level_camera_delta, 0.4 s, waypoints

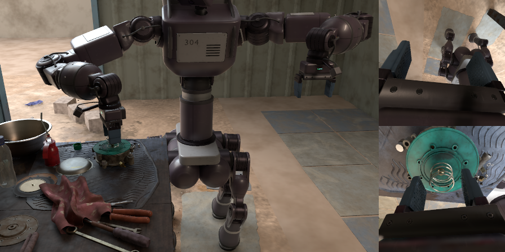R -257 489 1109, 0 100 1, -42 -1 91, 60. L 412 355 1159, 0 100 0, -100 0 -8, 94. Camera 1341, 0 38 93, 100 0 0

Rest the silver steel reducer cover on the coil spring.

R478460516500473500500 L500500500
